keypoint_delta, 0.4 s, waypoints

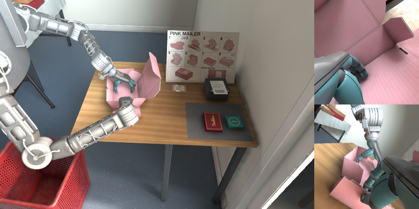R -143 799 769, -5 94 35, -14 -35 93, 0, tips 15 40 123, 20 52 125, 4 52 125, -12 53 122. L -167 845 970, 1 100 0, -99 1 -13, 70, tips 10 -2 124, 21 -88 125, 4 -87 125, -12 -89 122. Base. Camera 861, 2 70 72, 100 -2 0

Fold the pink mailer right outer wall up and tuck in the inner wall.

R497501500501502496499499505t503523490i500488494m501491495r501493497 L493517501504500500495500499t505496501i501501500m500499501r500500500 B500500500
